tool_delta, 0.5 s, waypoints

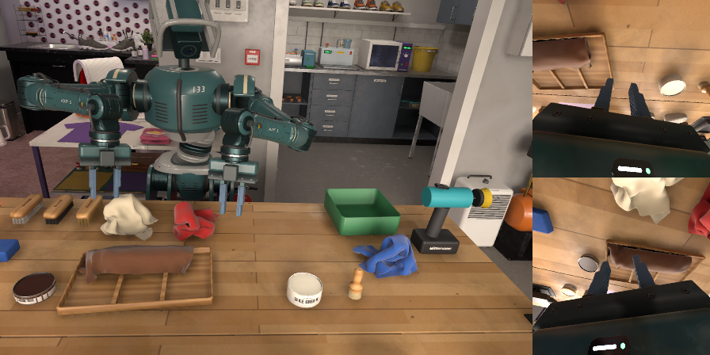R -373 438 795, -5 98 -21, 87 15 47, 40. L -59 446 757, -3 97 -25, 99 0 -14, 29. Base. Camera 604, 2 43 90, 100 -6 0

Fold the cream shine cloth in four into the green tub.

R541551493496510449504 L500500500 B500500500
